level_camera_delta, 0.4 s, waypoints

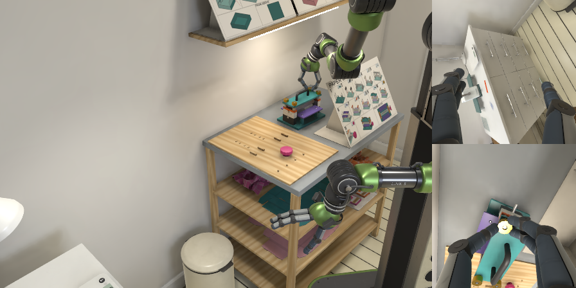R 415 861 1887, 4 100 -3, 92 -5 -38, 14, tips 0 -17 144, 12 14 146, -12 15 146. L 170 857 870, -76 65 -2, 65 76 1, 126, tips 0 75 145, 12 -74 147, -12 -74 147. Base. Camera 996, -3 52 85, 100 6 0

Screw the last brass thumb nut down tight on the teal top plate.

R501499500501605500486t500513494i500489496m500490497 L500500499500500500500i500500500m500500500 B500500500
